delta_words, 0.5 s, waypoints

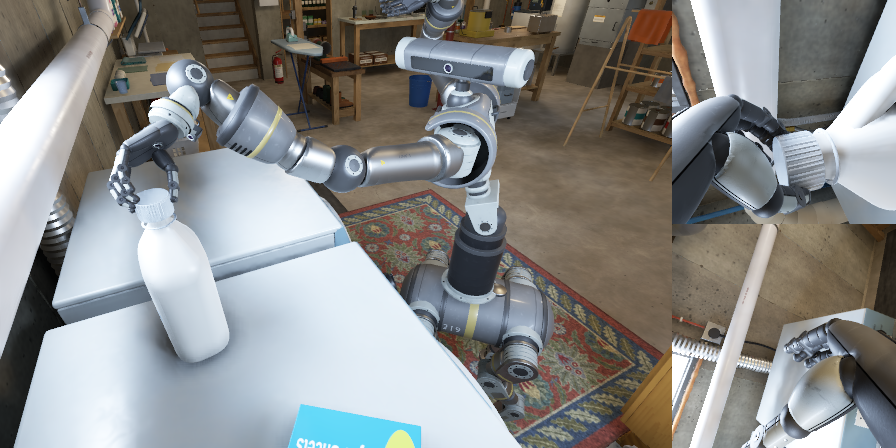R 171 59 1222, -63 -3 -77, -72 40 57, 81, tips 13 -10 103, 18 89 104, 3 90 105, -11 90 102, -24 88 86. L -275 271 464, 30 69 -66, 89 5 46, 42, tips 11 -14 104, 18 -69 105, 4 -68 106, -10 -61 102, -23 -62 92. Camera 563, -1 57 82, 100 2 0

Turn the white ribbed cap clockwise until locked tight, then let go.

R right 0 L down 14 near 1 tipaway 0 close 15t504468490i499521496m500513497r500500500l500500500
